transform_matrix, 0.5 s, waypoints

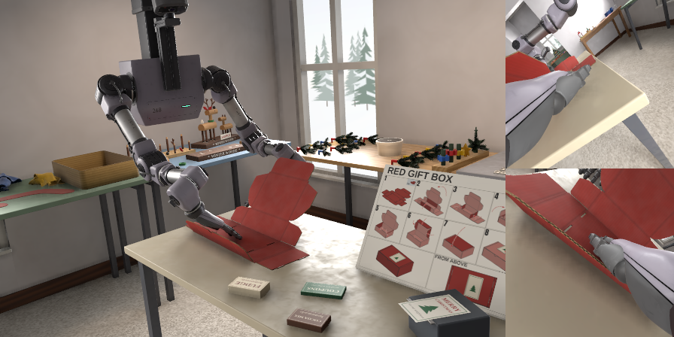R 544 -109 763, 2 -12 -99, -12 99 -12, 29, tips 55 104 74, 30 143 97, 5 153 102, -20 145 97, -44 123 85. L 324 248 752, 3 -26 -97, -11 96 -26, 28, tips 56 -104 74, 30 -140 101, 5 -153 102, -20 -145 98, -45 -123 84. Base. Camera 1923 -696 1366, -85 48 -23, 51 86 -9
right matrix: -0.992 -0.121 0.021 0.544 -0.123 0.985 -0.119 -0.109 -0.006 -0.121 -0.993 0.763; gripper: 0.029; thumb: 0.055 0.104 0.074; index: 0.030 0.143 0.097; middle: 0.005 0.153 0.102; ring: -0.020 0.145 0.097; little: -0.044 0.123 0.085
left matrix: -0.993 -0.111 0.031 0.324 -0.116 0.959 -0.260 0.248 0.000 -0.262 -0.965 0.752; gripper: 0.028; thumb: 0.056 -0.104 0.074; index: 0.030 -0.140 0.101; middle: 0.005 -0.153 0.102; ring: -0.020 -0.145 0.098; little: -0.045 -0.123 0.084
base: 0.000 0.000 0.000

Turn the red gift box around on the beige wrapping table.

right matrix: -0.993 -0.117 0.020 0.542 -0.119 0.980 -0.159 -0.110 -0.001 -0.160 -0.987 0.759; gripper: 0.014; thumb: 0.056 0.104 0.074; index: 0.030 0.144 0.096; middle: 0.005 0.145 0.111; ring: -0.020 0.145 0.098; little: -0.044 0.122 0.085
left matrix: -1.000 0.005 -0.006 0.260 0.006 0.962 -0.273 0.207 0.004 -0.273 -0.962 0.746; thumb: 0.057 -0.103 0.074; index: 0.030 -0.143 0.097; little: -0.044 -0.124 0.084
